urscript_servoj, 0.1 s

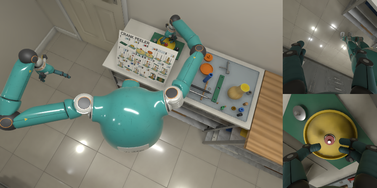R joints 86 59 -78 64 100 -81 95, 577 -323 51, -2 8 -100, 28 -96 -8, 42, tips 0 -30 129, 12 29 131, -12 29 131. L joints 106 127 -71 127 -60 104 -63, 232 430 278, 0 0 -100, 0 -100 0, 126, tips 0 75 145, 12 -74 147, -12 -74 147. Torso joints 476. Base. Camera -183 -46 1131, 30 -3 -95, -9 -100 0
servoj([1.4961, 1.0313, -1.3547, 1.1107, 1.7451, -1.4124, 1.6590]) # right
rq_move(171) # right
set_thumb([0.000, -0.030, 0.129]) # right
set_index([0.012, 0.029, 0.131]) # right
set_middle([-0.012, 0.029, 0.131]) # right
servoj([1.8455, 2.2201, -1.2354, 2.2181, -1.0434, 1.8160, -1.0963]) # left
rq_move(0) # left
set_thumb([0.000, 0.075, 0.145]) # left
set_index([0.012, -0.074, 0.147]) # left
set_middle([-0.012, -0.074, 0.147]) # left
set_torso([0.476])
set_base([0.000, 0.000, 0.0000])

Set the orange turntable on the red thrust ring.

servoj([1.5178, 1.0420, -1.3444, 1.1104, 1.7508, -1.4449, 1.6571]) # right
